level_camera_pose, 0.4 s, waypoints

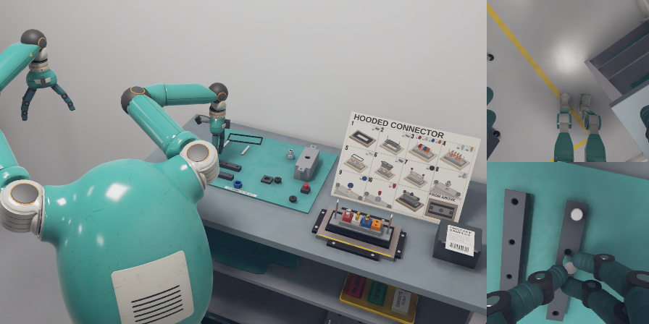R -63 961 1541, 0 100 0, 17 0 98, 0, tips 0 -9 144, 12 12 147, -12 1 144. L -613 758 1429, 0 100 0, 89 0 46, 126, tips 0 75 145, 12 -74 147, -12 -74 147. Base. Camera 1031, 2 55 84, 100 -4 0
R484740635500600500517500598000t500500500i500500500m500500500 L347689607500600500589500546126t500500500i500500500m500500500 B500500500

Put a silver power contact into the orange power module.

R497720626499600501518499598000t500509496i500487495m500497499
